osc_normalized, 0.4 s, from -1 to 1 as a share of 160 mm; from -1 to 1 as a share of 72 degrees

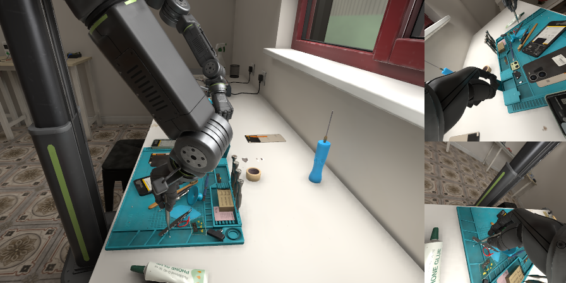R 207 -482 847, 0 1 -100, -48 88 1, 3, tips 13 31 105, 20 46 105, 6 48 106, -8 34 52, -18 34 47. L 421 -120 842, -6 0 -100, -13 99 1, 0, tips 28 -65 79, 24 -89 104, 5 -33 54, -8 -32 49, -18 -31 46. Base. Camera 189 -866 1180, 24 86 -45, 96 -26 2

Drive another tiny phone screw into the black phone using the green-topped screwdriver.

[0.004, -0.017, -0.004, 0.000, 0.000, 0.000, 1.00, 0.000, 0.000, 0.000, 0.000, 0.000, 0.000, 0.000, 0.000, 0.000, 0.000, 0.000, 0.000, 0.000, 0.000, 0.000, 0.000, 0.000, 0.000, 0.000, 0.000, 0.000, 1.00, 0.000, 0.000, 0.000, 0.000, 0.000, 0.000, 0.000, 0.000, 0.000, 0.000, 0.000, 0.000, 0.000, 0.000, 0.000, 0.000, 0.000, 0.000]
